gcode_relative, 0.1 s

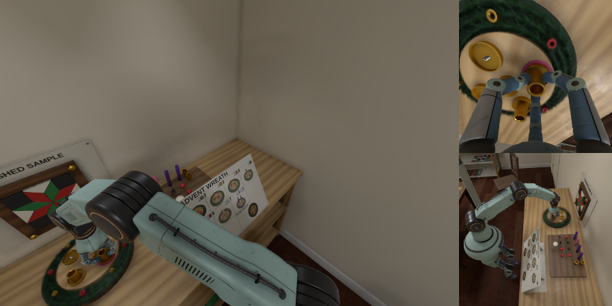R 590 273 73, 3 5 -100, -99 12 -2, 26, tips 0 -19 147, 19 11 147, -19 11 147. Base. Camera 31 148 782, 56 -57 -60, -71 -70 0

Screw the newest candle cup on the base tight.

G91 G1 X0.0 Y0.0 Z0.0 A0.1 B0.5 C-11.0 S8.5
M100 (thumb) 0.0 4.2 -1.9
M100 (index) -4.8 -3.7 -3.2
M100 (middle) 4.6 -3.1 -2.3
